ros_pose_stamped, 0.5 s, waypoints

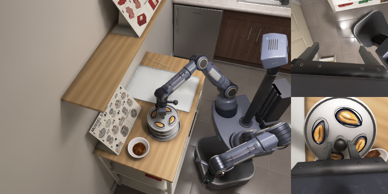R 542 -113 177, 0 1 -100, 17 98 1, 42. L 377 344 181, 6 -6 -100, -70 -71 0, 110. Base. Camera 664 682 1503, -2 -59 -81, -98 16 -10
right_pose: {position: {x: 0.5419, y: -0.1128, z: 0.1766}, orientation: {x: 0.088, y: 0.996, z: 0.003, w: 0.001}}
right_gripper: {position: 0.0415}
left_pose: {position: {x: 0.3768, y: 0.3436, z: 0.1807}, orientation: {x: 0.925, y: -0.378, z: 0.041, w: 0.016}}
left_gripper: {position: 0.1100}
base: {forward: 0.0000, left: 0.0000, turn_left: 0.000}

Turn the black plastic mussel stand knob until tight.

right_pose: {position: {x: 0.5417, y: -0.1123, z: 0.1767}, orientation: {x: 0.103, y: 0.995, z: 0.003, w: 0.001}}
right_gripper: {position: 0.0229}
left_pose: {position: {x: 0.3768, y: 0.3440, z: 0.1806}, orientation: {x: 0.925, y: -0.378, z: 0.042, w: 0.017}}
base: {forward: -0.0001, left: 0.0001, turn_left: 0.000}
